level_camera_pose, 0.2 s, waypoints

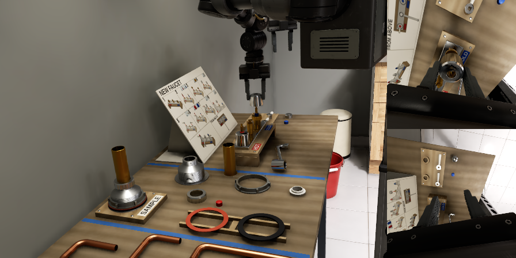R 341 236 1565, 0 100 0, 100 0 -2, 50. L 199 381 1398, -1 100 0, 98 0 -22, 45. Base. Camera 553, -3 33 94, 99 10 0
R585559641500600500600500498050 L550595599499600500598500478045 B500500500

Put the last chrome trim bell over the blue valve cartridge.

L550598599499600500598501478035
